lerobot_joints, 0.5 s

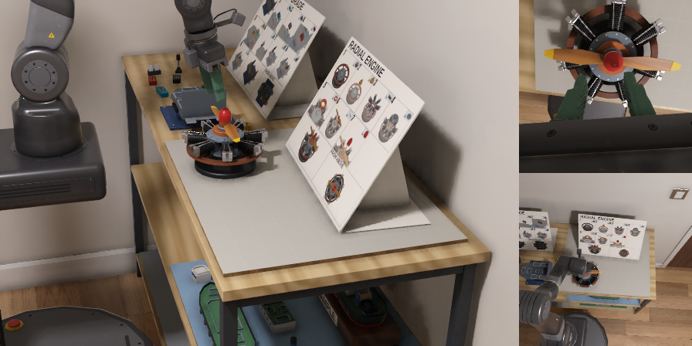R joints 4 16 112 6 40 158, 421 -79 188, 21 5 -98, 23 -97 0, 41. Torso joints 463. Base. Camera 67 -1748 836, 24 86 -44, 97 -26 1
{"j1.pos": 4.4, "j2.pos": 15.8, "j3.pos": 112.0, "j4.pos": 5.6, "j5.pos": 40.2, "j6.pos": 158.3, "grip.pos": 37, "t1.pos": 463.4, "forward.pos": 0.0, "left.pos": 0.0, "turn_left.pos": 0.0}

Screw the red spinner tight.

{"j1.pos": 11.3, "j2.pos": 3.9, "j3.pos": 122.7, "j4.pos": 32.8, "j5.pos": 25.7, "j6.pos": 128.5, "grip.pos": 37, "t1.pos": 463.4, "forward.pos": 0.1, "left.pos": 0.1, "turn_left.pos": 0.0}
